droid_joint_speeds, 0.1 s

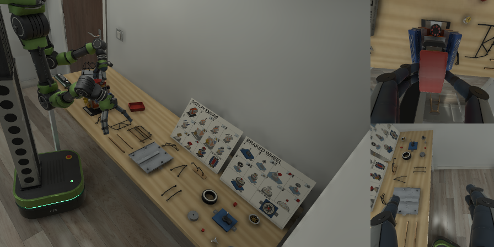R joints 57 5 128 37 -90 95, 401 -606 341, 30 -57 -77, -88 -47 0, 126, tips 0 -75 146, 12 74 147, -12 74 147. L joints -17 2 118 38 -99 146, 407 34 224, -22 -6 -97, 36 -93 -2, 42, tips 0 29 145, 12 -30 146, -12 -30 147. Torso joints 737. Base. Camera 185 -1602 1153, 40 69 -60, 91 -39 16

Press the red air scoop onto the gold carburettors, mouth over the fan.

[-0.01, 0.01, -0.01, -0.01, 0.00, 0.00, 0.00, 0.000, 0.000, 0.000, 0.000, 0.000, 0.000, 0.000, 0.000, 0.000, 0.00, -0.02, -0.08, -0.01, 0.08, -0.06, 0.79, 0.000, 0.000, 0.000, 0.000, 0.011, -0.001, 0.000, 0.000, 0.000, -0.001, 0.000, 0.000, 0.00]
